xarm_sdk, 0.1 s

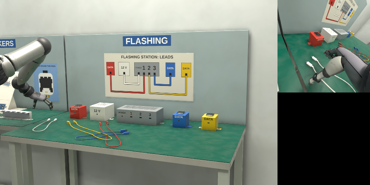R 500 -58 92, 40 18 -90, 44 -90 1, 81, tips 13 -10 103, 18 89 104, 3 90 105, -10 90 102. Base. Camera -1009 -1290 452, 91 38 -15, 39 -92 -2
arm.set_servo_cartesian([499.9, -57.8, 92.1, 179.2, -26.2, 26.2])
arm.set_gripper_position(850)
arm.move_thumb(12.6, -10.4, 103.3)
arm.move_index(17.7, 89.1, 104.2)
arm.move_middle(3.4, 89.7, 105.3)
arm.move_ring(-10.5, 89.9, 102.2)
base.move(0.0, 0.0, 0.0)

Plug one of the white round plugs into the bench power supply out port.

arm.set_servo_cartesian([499.4, -58.4, 92.4, 179.3, -26.3, 26.1])
arm.move_thumb(12.5, -10.3, 103.3)
arm.move_index(17.8, 89.0, 104.3)
arm.move_middle(3.3, 89.6, 105.3)
arm.move_ring(-10.6, 89.9, 102.2)
base.move(3.8, 24.7, 0.5)
